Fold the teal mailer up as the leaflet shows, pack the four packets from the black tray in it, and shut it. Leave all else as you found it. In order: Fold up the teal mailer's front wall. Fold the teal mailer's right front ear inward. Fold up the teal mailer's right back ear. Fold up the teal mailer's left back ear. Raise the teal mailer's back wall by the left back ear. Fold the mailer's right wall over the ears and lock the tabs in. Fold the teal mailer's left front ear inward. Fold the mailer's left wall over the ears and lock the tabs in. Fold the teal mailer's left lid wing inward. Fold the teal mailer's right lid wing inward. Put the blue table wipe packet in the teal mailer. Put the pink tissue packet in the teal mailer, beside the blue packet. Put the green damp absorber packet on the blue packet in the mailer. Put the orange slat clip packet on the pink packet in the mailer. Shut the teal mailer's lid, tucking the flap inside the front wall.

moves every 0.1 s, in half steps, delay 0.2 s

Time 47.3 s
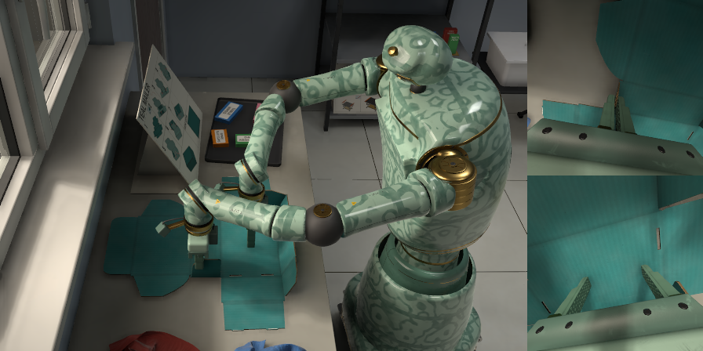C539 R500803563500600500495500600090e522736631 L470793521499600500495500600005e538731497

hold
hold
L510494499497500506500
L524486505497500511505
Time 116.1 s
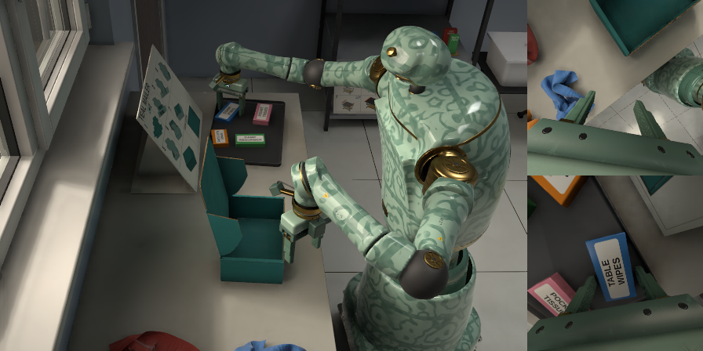C539 R480801710501600500408500540069e551755698 L530758501500600500579500561069e581718452

hold
R501500499499500501496
R501500499499500501496
R501498501500500500496
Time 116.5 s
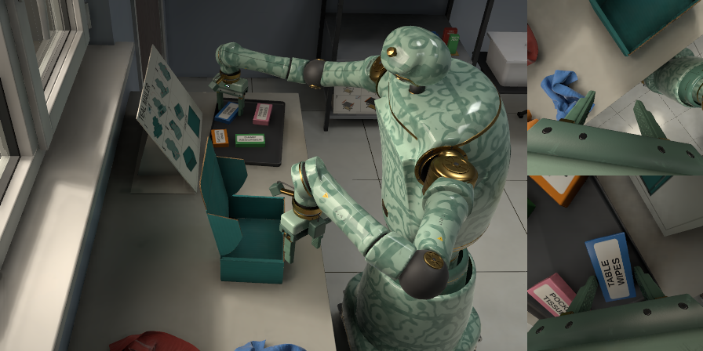C539 R480801710501600500408500540065e551755698 L530758501500600500579500561069e581718452

R500498500500500500496
R500500500500500500496
R501500499500500500496
R503498500500500500496
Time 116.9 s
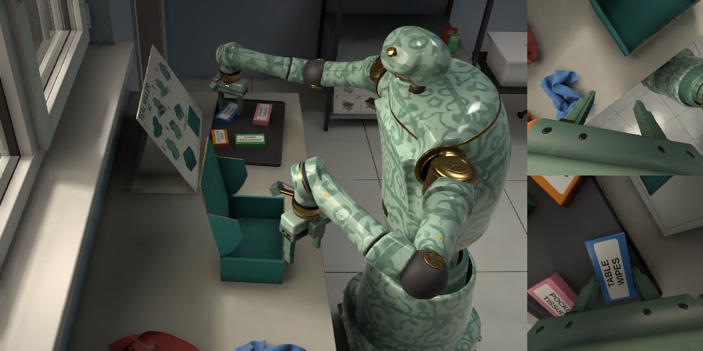C539 R480801710500600500408500540057e551755698 L530758501500600500579500561069e581718452

hold
R500488500500500500496
R500456500500500500505
R500434500
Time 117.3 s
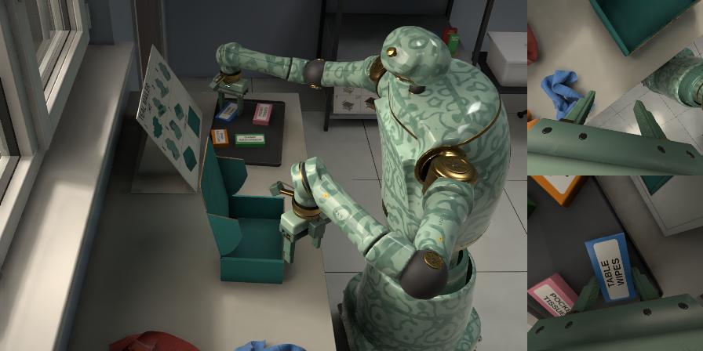C539 R480801710500600500408500540055e551755698 L530758501500600500579500561069e581718452

R501452501
hold
hold
hold
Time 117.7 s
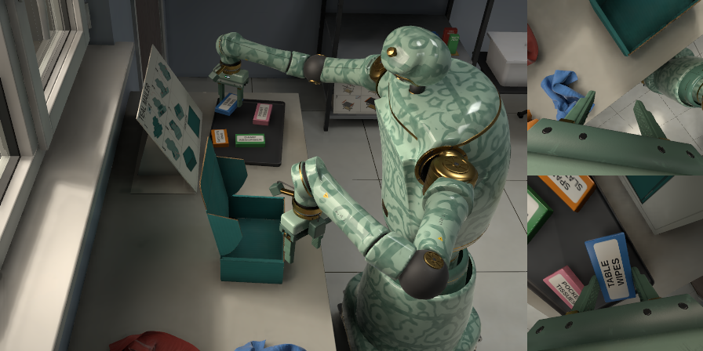C539 R480793710500600500408500540055e551752700 L530758501500600500579500561069e581718452

R511460474500508500500
R521426449501516501500
R529416433501520501500
R535432425499522499500
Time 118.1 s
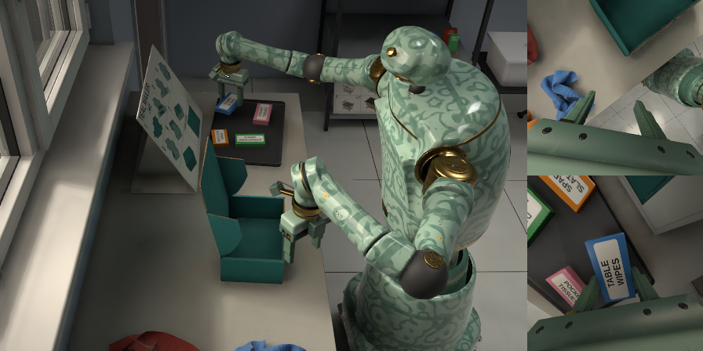C539 R481790708500600500409500542055e551751701 L530758502500600500579500561069e581718452

R540456413497524497500
R546478402497528497500
R549490396499528499500
R549492393499528499500
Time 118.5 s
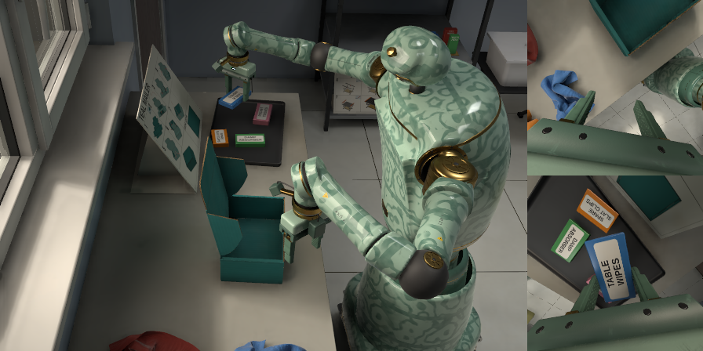C539 R486777695499600501415499553055e555743707 L530758501500600500579500561069e581718452

R549492393497530500500
R547492395497530500500e483494491
R547492395499528499500e474498483
R548492392499528499500
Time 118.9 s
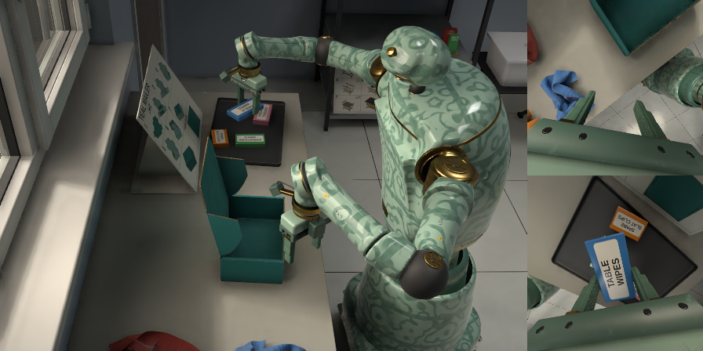C539 R497774671500600501430499571055e555739708 L530758501500600500579500561069e581718452

R548492392499530499500
R547490395497530500500
R547490395497528500500
R549492393500528500500e446490446
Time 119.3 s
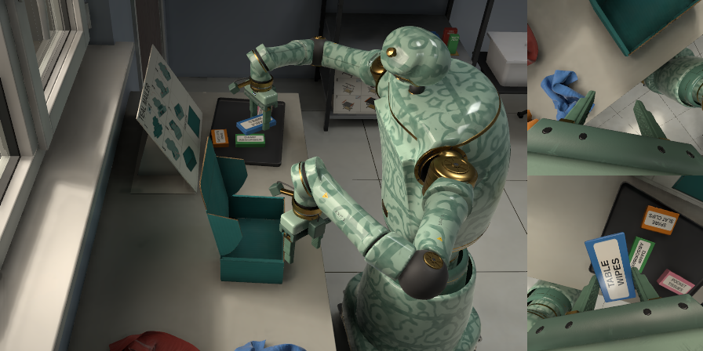C539 R506773650500600501446499584055e549738704 L530758501500600500579500561069e581718452

R549492393500530500500e442490436
R547492395499530501500
R547492395497528500500
R547490395499528499500
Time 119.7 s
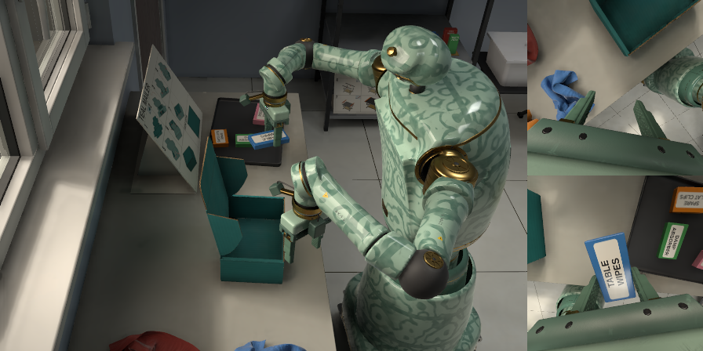C539 R514772631500600501462499592055e538735694 L530758501500600500579500561069e581718452

R546490393499528499500e448478404
R542492392497528500500e455482400
R522498391497522500500e463490393
R501502388499516501500e471494391
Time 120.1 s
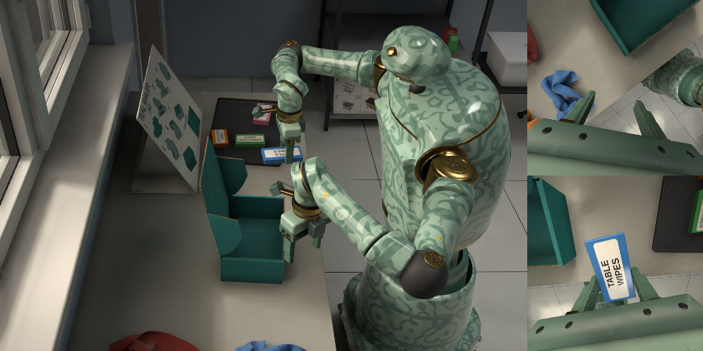C539 R524770609500600501482499598055e526730676 L530758501500600500579500561069e581718452

R490504385499514501500e481500387
R486504386499512501500e490502390
R481508387497510500500e498508394
R473508390497508500500e505510398
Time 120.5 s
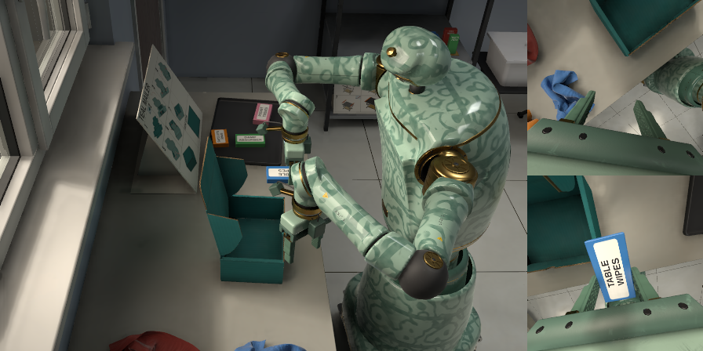C539 R527770586500600501497499600055e520728654 L530758501500600500579500561069e581718452

R463510393e513514399
R452510397497502503500e520516400
R444512400e529514398
R444516405e536514397
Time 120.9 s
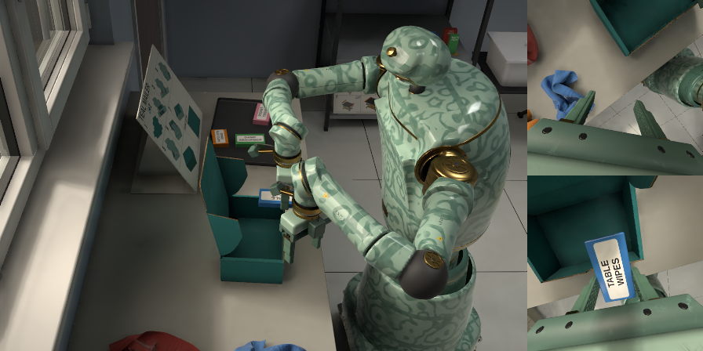C539 R522772563502600501503499600055e520729631 L530758501500600500579500561069e581718452

R444532424
R446552449
R460568474
R478578488
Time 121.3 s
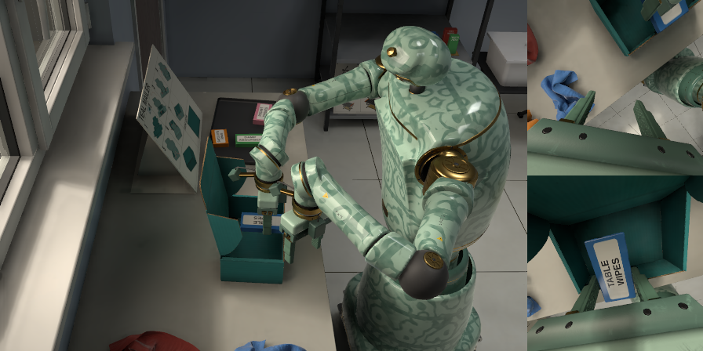C539 R510775543502600501504499600055e528732610 L530758501500600500579500561069e581718452

R490582495
R496582501
R499564501
R500542500500500500514
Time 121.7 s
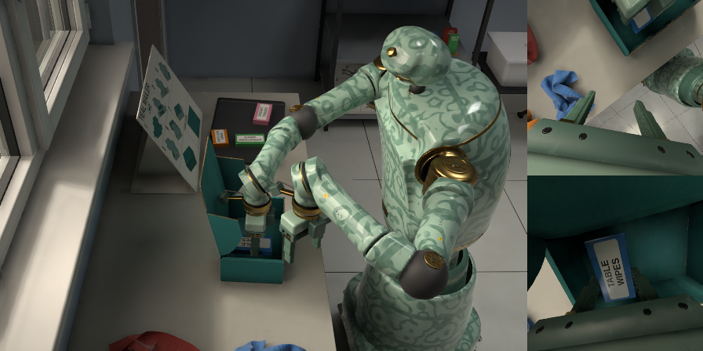C539 R503792538501600500504500600055e533739604 L530758501500600500579500561069e581718452

R500520500
hold
R501500501
hold
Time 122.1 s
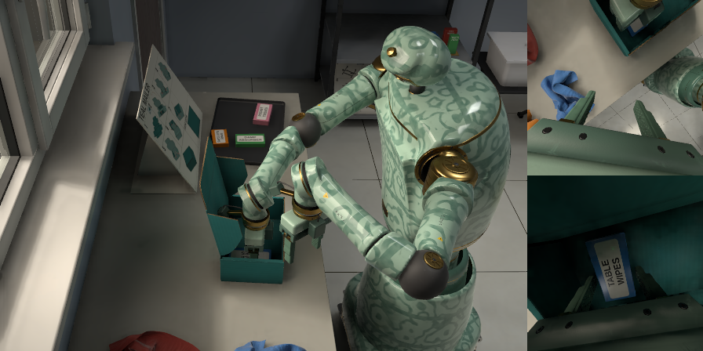C539 R503802538501600500504500600069e535744603 L530758501500600500579500561069e581718452

hold
hold
R496462501
R493424501
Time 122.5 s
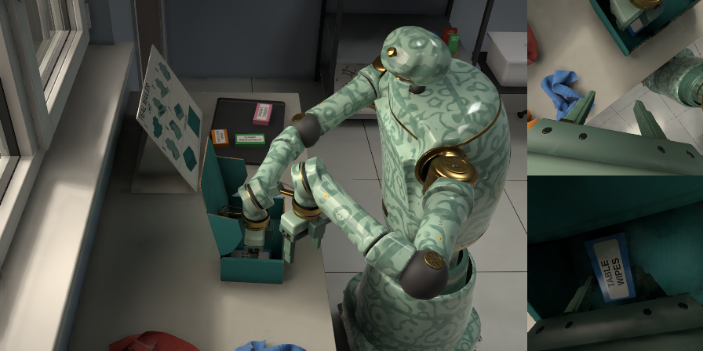C539 R503802538501600500504500600069e535744603 L530758501500600500579500561069e581718452

R490406501
R496410501
R517418509
R540432523
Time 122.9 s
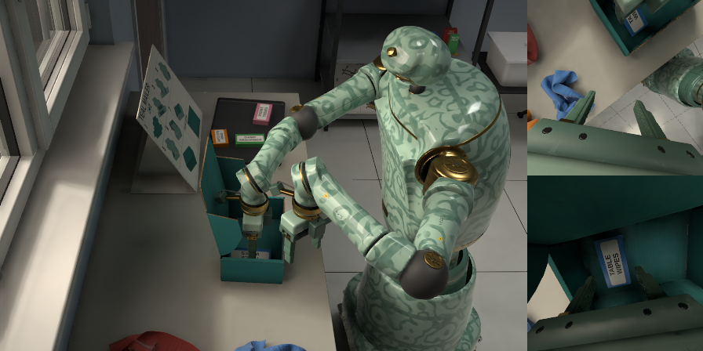C539 R501787538500600500504500600069e532738604 L530758501500600500579500561069e581718452

R553450544
R557466562500500500500
R553480579
R548488589
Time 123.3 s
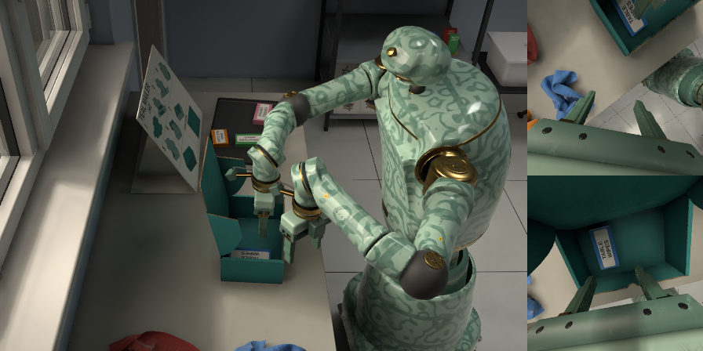C539 R508775543500600500504500600069e527733612 L530758501500600500579500561069e581718452

R545492591
R542490594503498497500
R536492602503490497500
R532494609502484496500e497500603
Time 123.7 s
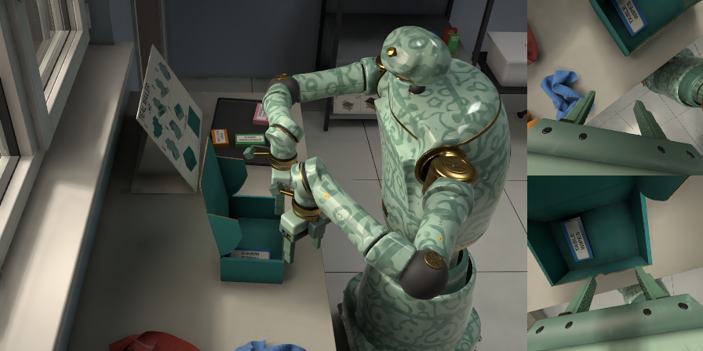C539 R519772562499600499504501600069e521731631 L530758501500600500579500561069e581718452

R527494613502480496500e505506606
R526494614501478499500e513506607
R522496613501474499500e522506607
R514498614503472497500e529508609
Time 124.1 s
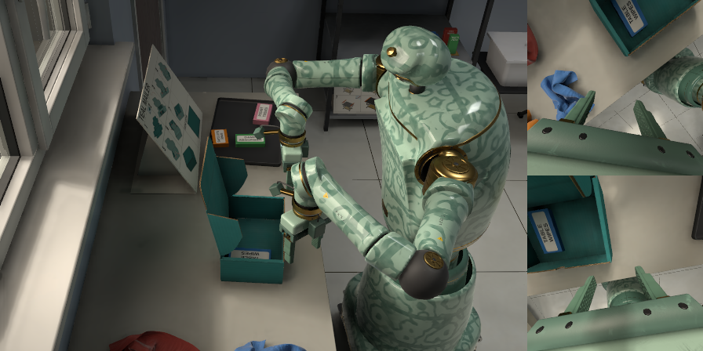C539 R525770584500600499492501600069e520731652 L530758501500600500579500561069e581718452

R499504615503466497500e539516608
R488508614501462499500e550522606
R482508614501462499500e560524602
R480508615501460499500e569522597
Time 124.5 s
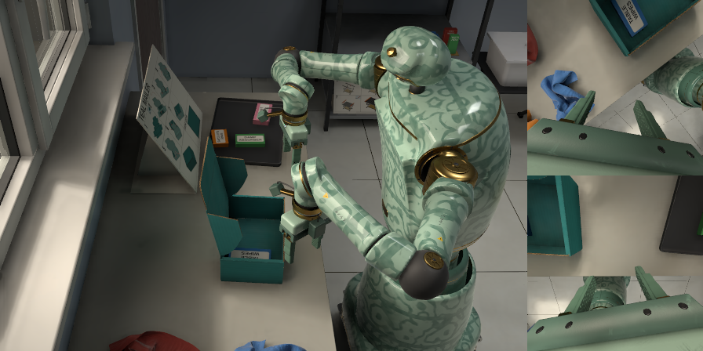C539 R526770608500600499471501596069e526733675 L530758501500600500579500561069e581718452

R480508615501460499500e574518587
R480508615503460500500e577516579
R480508615503460500500
R480508615501460499500
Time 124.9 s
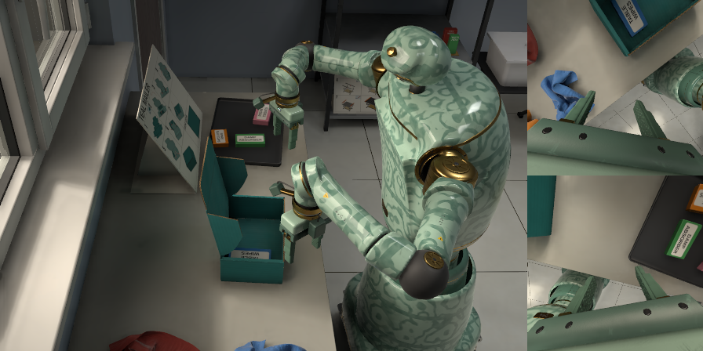C539 R523771628500600499448501585069e540738695 L530758501500600500579500561069e581718452

R480508615501462499500
R479510617501460499500
R480510615501460501500e573496539
R480508615501460501500e565486533
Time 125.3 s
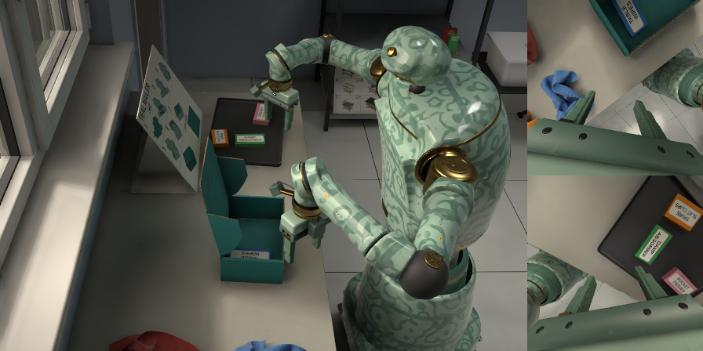C539 R518773654501600499424501565069e557739709 L530758501500600500579500561069e581718452

R480508615503462500500e559478530
R479508617501462499500e553472525
R481516612500464500500e544472519
R482524611501466501500e538474515
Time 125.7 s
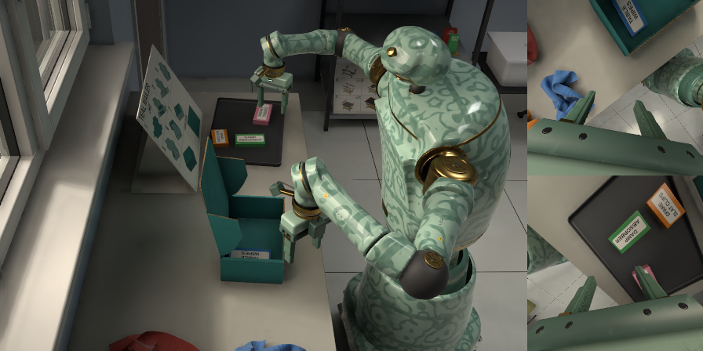C539 R514774675500600500410501544069e571736717 L530758501500600500579500561069e581718452

R482534608501470501500e528480510
R484538601501474501500e515492505
R490526566e504498502
R496510525e504498502
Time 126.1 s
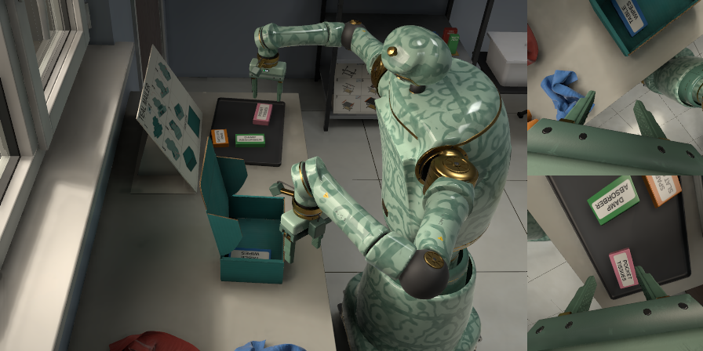C539 R510780700501600499402501518069e579731720 L530758501500600500579500561069e581718452

R500500503501500501500e500498500
hold
hold
R501502501
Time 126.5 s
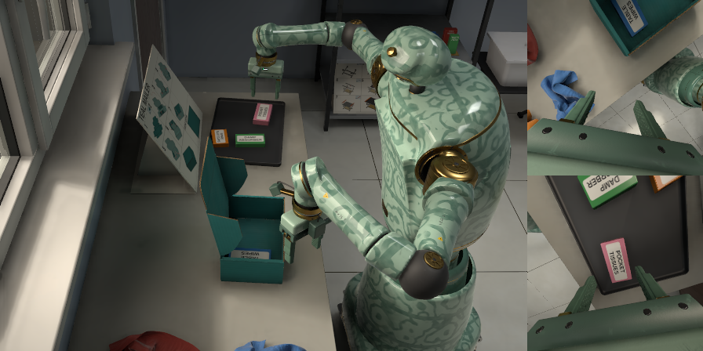C539 R509782706500600500401500514069e580731720 L530758501500600500579500561069e581718452

hold
R497518500
R493552498500498500500
R494576497
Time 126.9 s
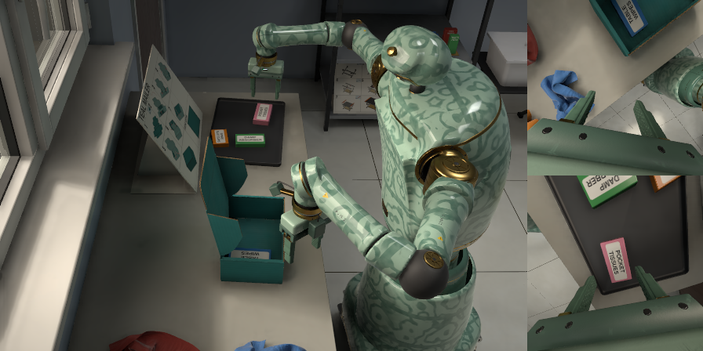C539 R509782706500600500401500514069e580731720 L530758501500600500579500561069e581718452

R497574497
R500558500
R500542500
R500526500
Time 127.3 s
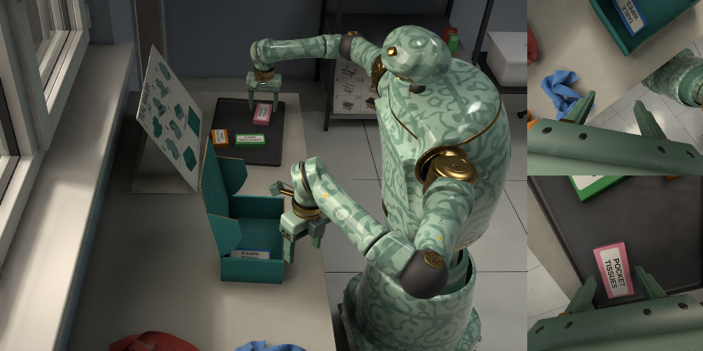C539 R508797706500600500401500513069e579740718 L530758502500600500579500561069e581718452

hold
R501502499
hold
R500498500500500500496
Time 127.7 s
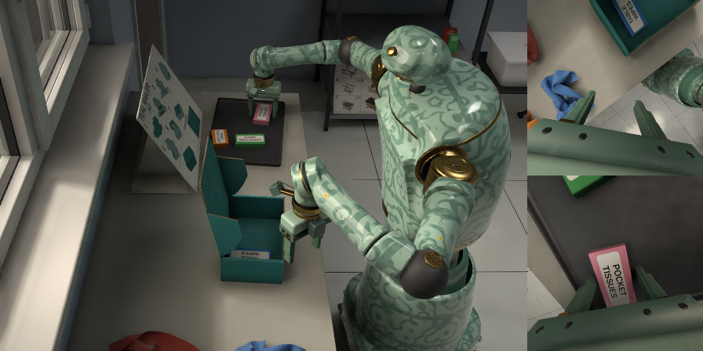C539 R508801706500600500401500513069e579744717 L530758501500600500579500561069e581718452

R501498501
R501498501500500500496
hold
R501500499500500500496
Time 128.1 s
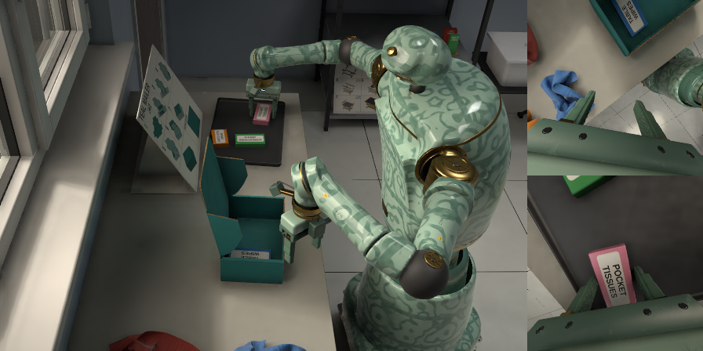C539 R508801706500600500401500513061e579744717 L530758501500600500579500561069e581718452

R501500499
R501500499500500500496
R500498500
R500498500500500500496
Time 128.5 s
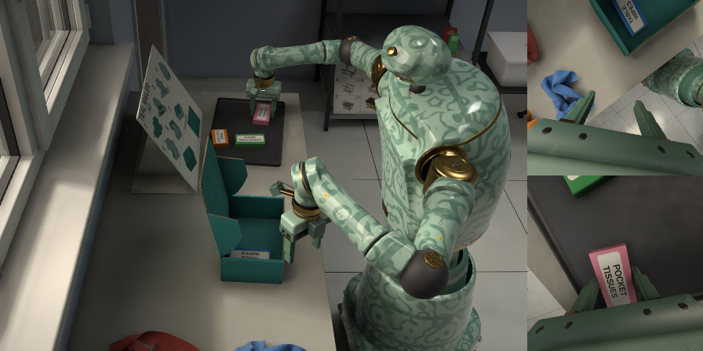C539 R508801706500600500401500513053e579744717 L530758501500600500579500561069e581718452

hold
R500480500500500500496
R500446500500500500505
R501438501
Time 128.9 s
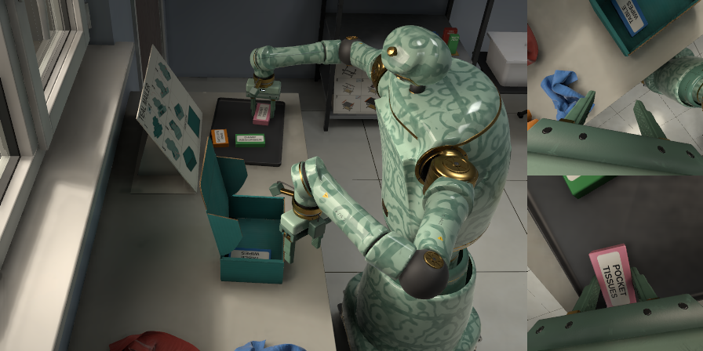C539 R508801706500600500401500513052e579744717 L530758501500600500579500561069e581718452

R501462501
hold
R500500500
hold
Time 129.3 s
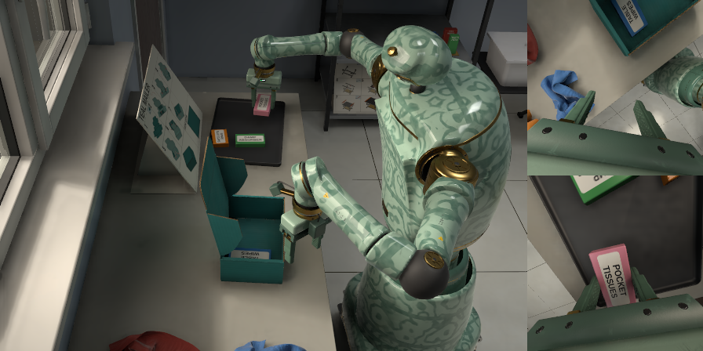C539 R508792706500600500401500513052e579738719 L530758501500600500579500561069e581718452

R505480485500504500500
R508444461500514500500
R511420438500522500500
R513420426500526500500
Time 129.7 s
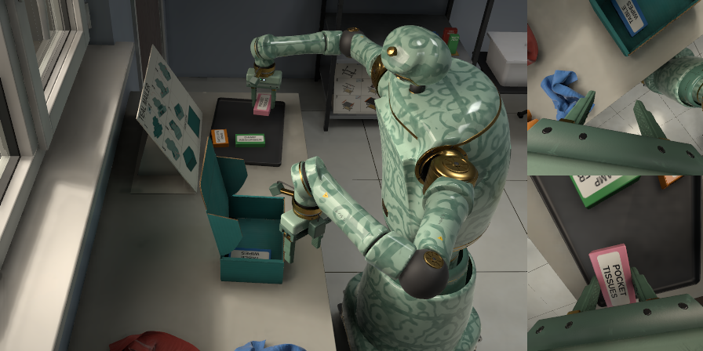C539 R508790704500600500401500516052e579737719 L530758502500600500579500561069e581718452

R518442416500528500500
R520468400500534500500
R522486391499538499500
R522492388499540499500
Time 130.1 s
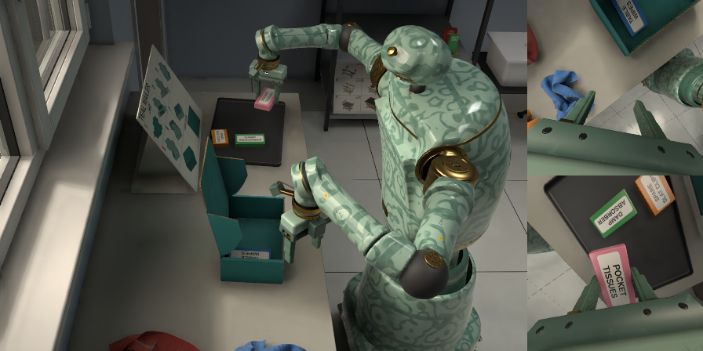C539 R511776688499600501406499534052e576733719 L530758501500600500579500561069e581718452

R522492388499540499500
R522490388500540500500
R521490386499540501500
R522492388499538501500e429514454
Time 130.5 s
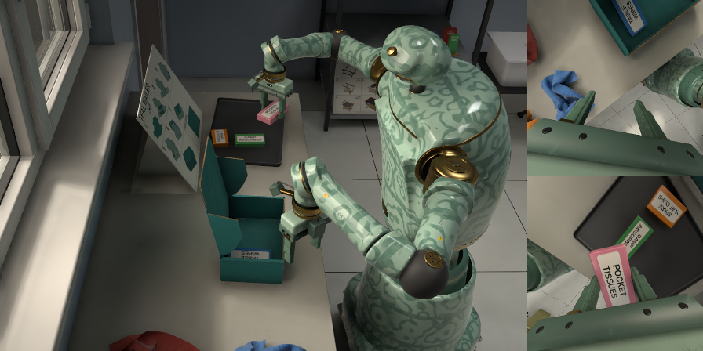C539 R516774665500600501420500560052e567737715 L530758502500600500579500561069e581718452

R524492386497538500500e423508445
R524492386499538499500e419498438
R522490391499540499500e421490431
R522490391499540501500e423486424
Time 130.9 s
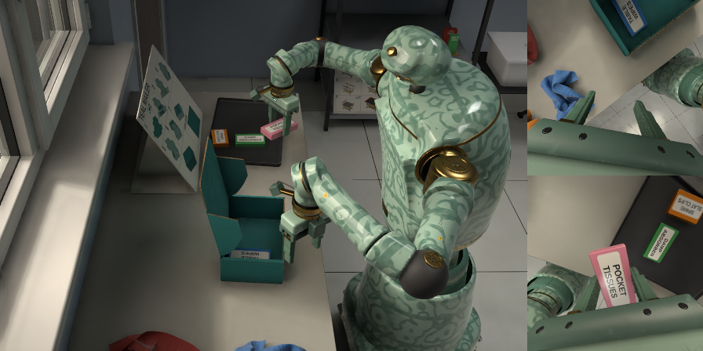C539 R520773642500600501440500580052e551739705 L530758501500600500579500561069e581718452

R524490389499538501500e427482417
R524492386499538501500e431478406
R522492388497540500500e439476404
R522492388497540500500e447476400
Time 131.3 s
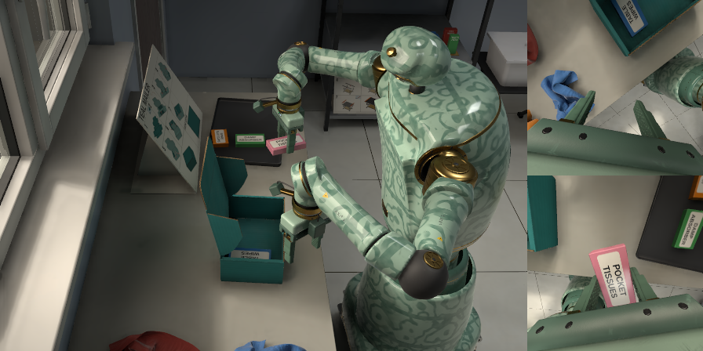C539 R524771619500600501464499593052e535736690 L530758501500600500579500561069e581718452

R512494389497534500500e455482395
R497498389497524500500e467492392
R483504389497518500500e477500394
R477504388499516501500e484502393
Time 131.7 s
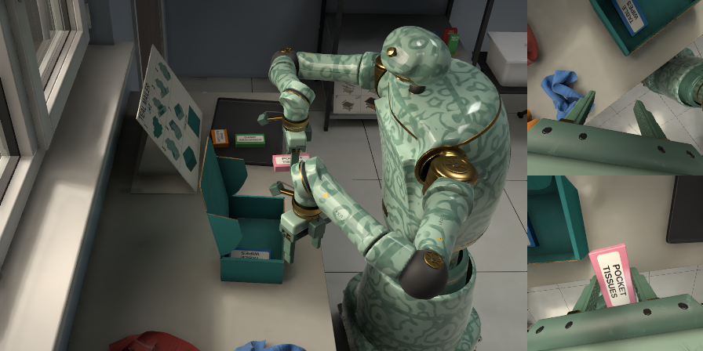C539 R527770599500600501488499599052e523731669 L530758501500600500579500561069e581718452

R473506390499514501500e492506393
R467508395499512501500e500508402
R449512411497510500500e507516415
R427518429e510524428
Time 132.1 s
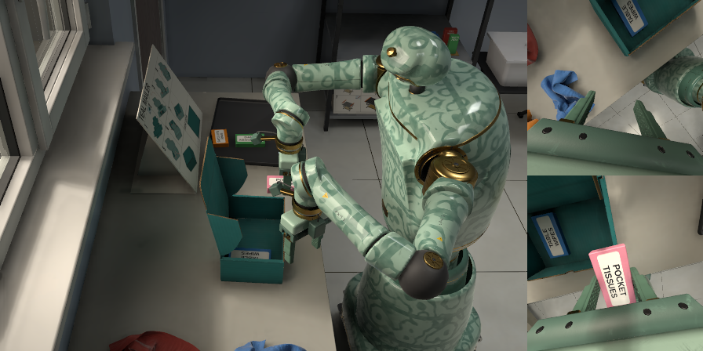C539 R522771573501600501501499600052e519730646 L530758501500600500579500561069e581718452

R415532451e514536447
R420550475
R442566493
R467576500
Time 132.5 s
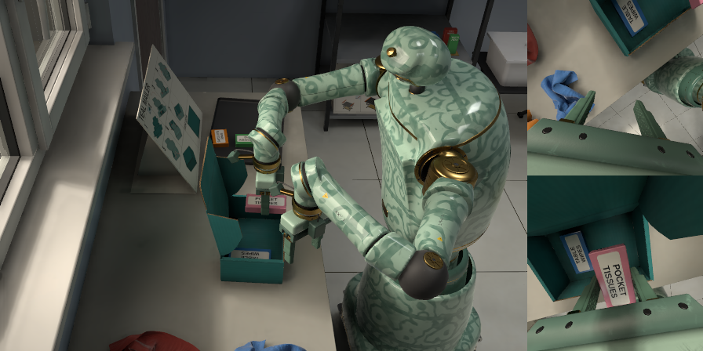C539 R507776560502600501504499600052e521734630 L530758501500600500579500561069e581718452

R486582502
R494584503
R499572501
R500554500e517540498
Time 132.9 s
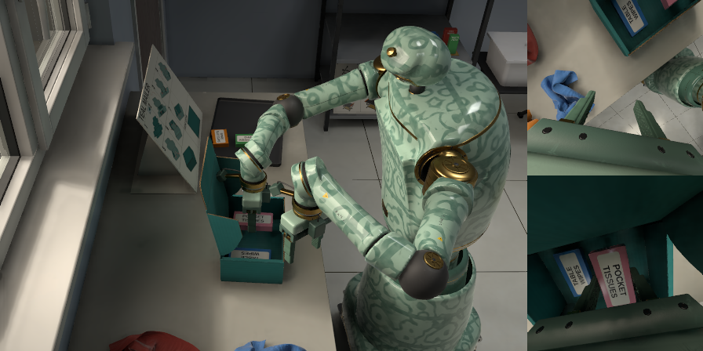C539 R501792560501600500504500600052e524745627 L530758501500600500579500561069e581718452

R500532500499500501514
hold
hold
hold
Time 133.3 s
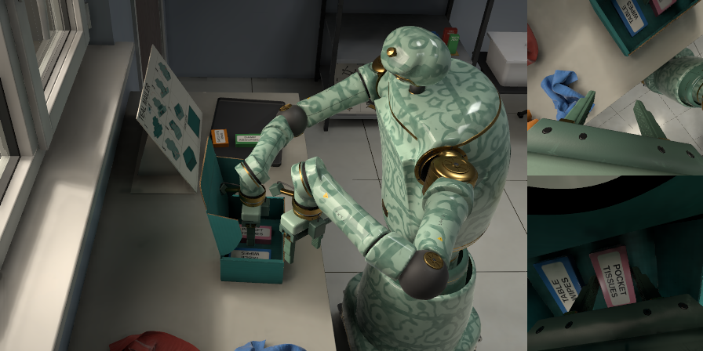C539 R500802560501600500504500600066e527753627 L530758501500600500579500561069e581718452

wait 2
R501466501
R503430500
R503412500
R506416500
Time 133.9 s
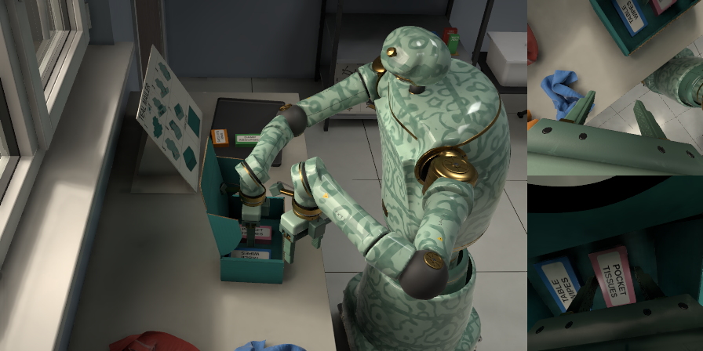C539 R500800560500600500504500600066e527752627 L530758501500600500579500561069e581718452

R518422499
R537430502
R555442510
R567454517e490466525
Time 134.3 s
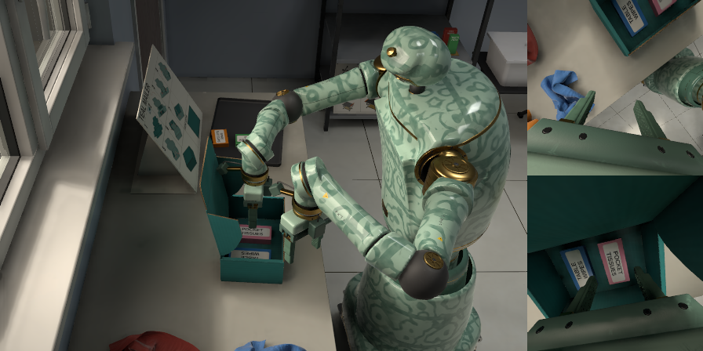C539 R502783560500600499504501600066e523741628 L530758501500600500579500561069e581718452

R575468532e490474536
R574478549e491478549
R555486572501498499500e491486570
R537490591501498499503e496490588
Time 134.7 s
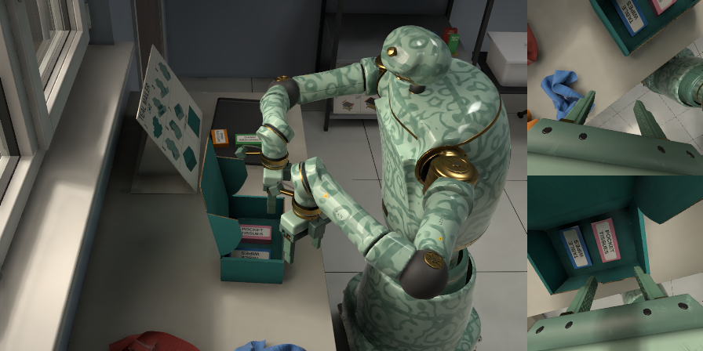C539 R515773563500600499504501600066e521733634 L530758501500600500579500561069e581718452

R528494602e501494596
R523494603e509494600
R523494603e515494600
R519496601501498499500e522496599
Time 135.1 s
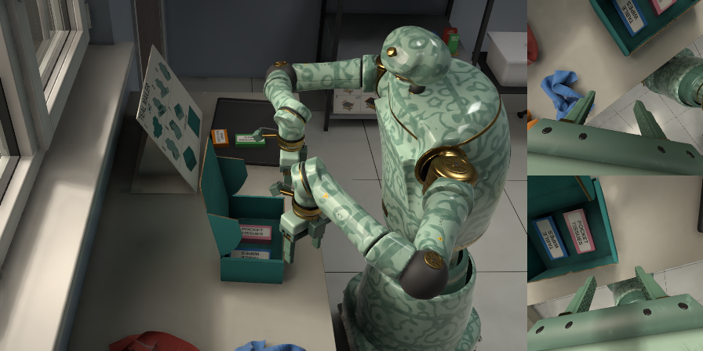C539 R524771580499600499503501600069e520731651 L530758501500600500579500561069e581718452

R497500600e531504599
R474506599501496499500e539512597
R464508597503496497500e544516590
R460510596503496497500
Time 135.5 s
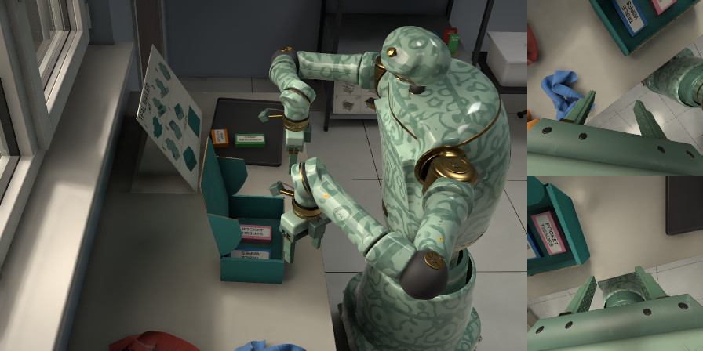C539 R527770601499600499502501600069e524731672 L530758501500600500579500561069e581718452

R459510597501496499500
R460510599500496500500
R460508599e555512563
R460508596503496500500e553512555
